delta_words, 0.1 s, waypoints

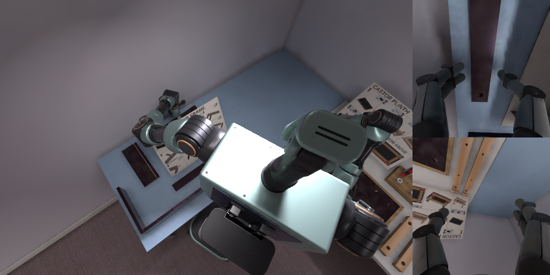R 655 857 456, 8 90 43, -91 -11 41, 119, tips 0 -69 145, 12 68 147, -12 67 147. L -176 1160 649, 1 100 0, 63 0 -77, 59, tips 0 39 145, 12 -38 146, -12 -38 146. Base. Camera 1195, 1 91 41, 100 -1 0

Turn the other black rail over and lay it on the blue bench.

R right 1 tipaway 0 L left 1 down 11 cw 1 B500500500
